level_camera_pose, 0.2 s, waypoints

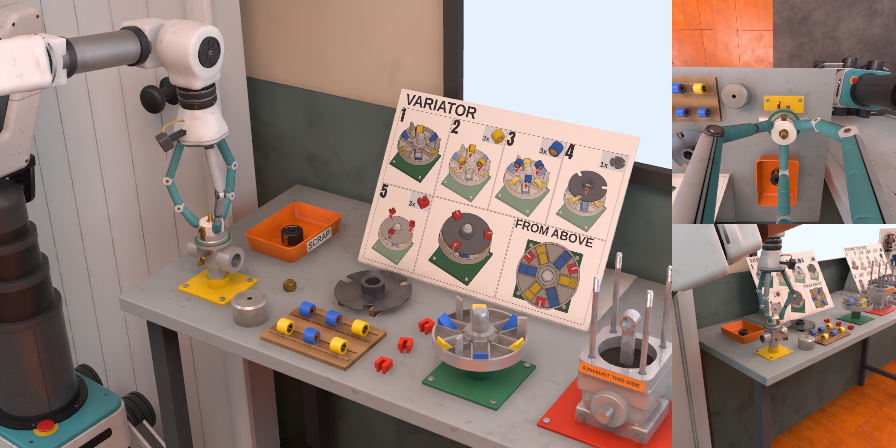R -242 828 1597, 0 100 0, -42 0 91, 34, tips 0 -24 199, 20 12 199, -20 11 199. Camera 952, -2 47 88, 100 5 0
R439707649500600500458500591034t500500500i500500500m500500500

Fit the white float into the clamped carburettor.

R439708649500600500458500591019t500507499i491494498m509495498
